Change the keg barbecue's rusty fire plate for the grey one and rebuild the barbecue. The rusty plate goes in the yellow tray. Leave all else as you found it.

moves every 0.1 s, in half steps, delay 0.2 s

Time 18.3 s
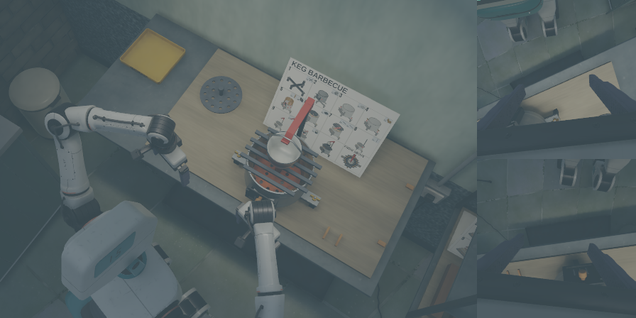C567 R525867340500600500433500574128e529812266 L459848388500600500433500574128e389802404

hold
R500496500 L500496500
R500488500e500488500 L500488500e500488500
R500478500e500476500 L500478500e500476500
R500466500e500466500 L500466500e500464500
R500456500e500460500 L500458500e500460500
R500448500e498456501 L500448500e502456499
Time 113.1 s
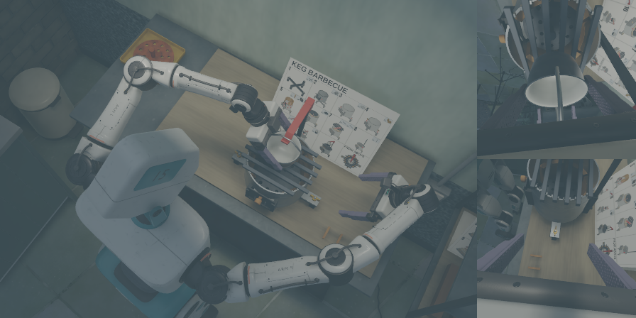C567 R599854371451582530552500586128e572801307 L548840400552583478540499592109e441789436

hold
hold
L496496502
L489486504
L479466509
L466444513
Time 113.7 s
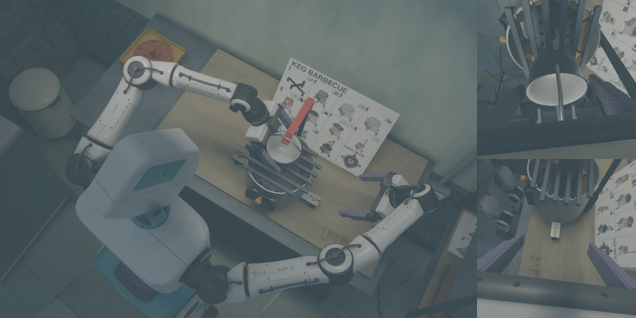C567 R599854371451582530552500586128e572801307 L547839400552583478540499592128e441789436

L455428519e458468506
L448416524e454466505
L448416524e455470504
L451422521e463474500
L460438516e473480498
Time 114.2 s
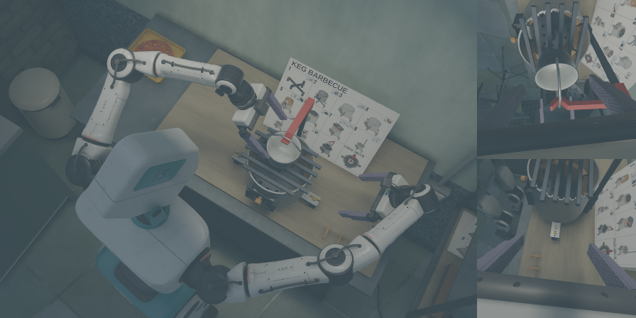C567 R599854371451582530552500586128e572801307 L536821405552582478540499592128e431783438

L475458510e483486499
L488478505
L495490503
L499498502
hold
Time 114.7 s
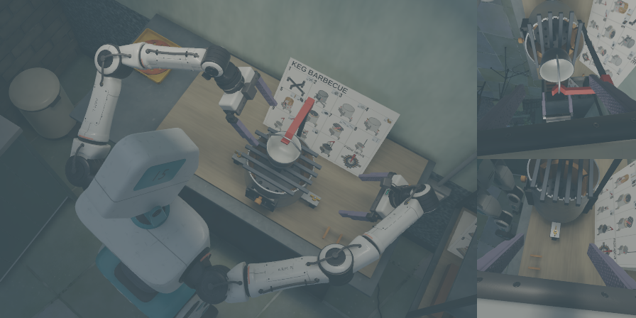C567 R599854371451582530552500586128e572801307 L528808408552583478540499592128e424778438

hold
hold
hold
hold
hold
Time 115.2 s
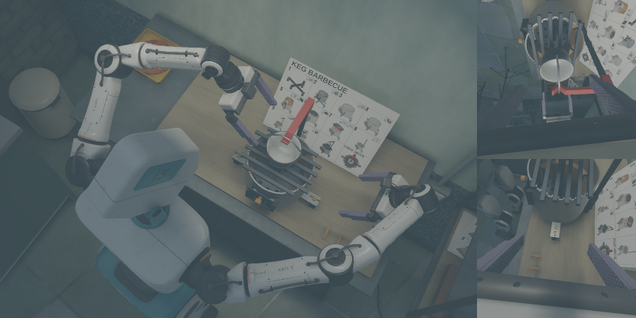C567 R599854371451582530552500586128e572801307 L528808408552583478540499592128e424778438

hold
hold
hold
hold
hold
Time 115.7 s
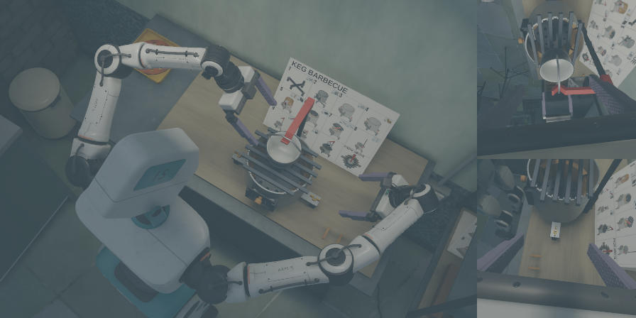C567 R599854371451582530552500586128e572801307 L528808408552583478540499592128e424778438

done
